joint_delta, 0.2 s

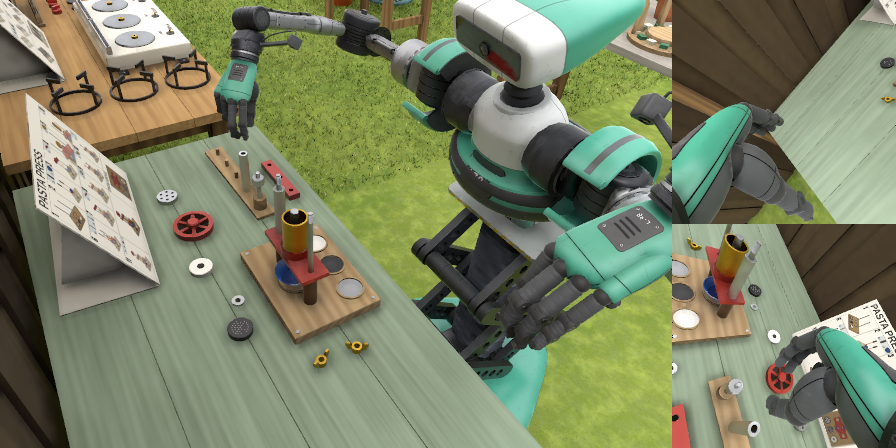R joints 112 90 -79 105 112 -75 -28, 481 -373 984, 1 -1 -100, 71 70 0, 36, tips 15 21 124, 24 72 126, 7 73 125, -10 40 66, -22 39 59. L joints 104 66 -28 90 86 -115 4, 459 398 1185, 0 0 -100, -95 30 0, 96, tips 15 12 123, 21 -106 124, 4 -106 125, -13 -107 122, -28 -104 102. Torso joints 158. Base. Camera 836 561 1592, -40 -63 -67, -86 51 3

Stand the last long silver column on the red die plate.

R461533477467519526410501t500500500i500500500m500500500r500500500l500500500 L500500500500499500500500 B500500500
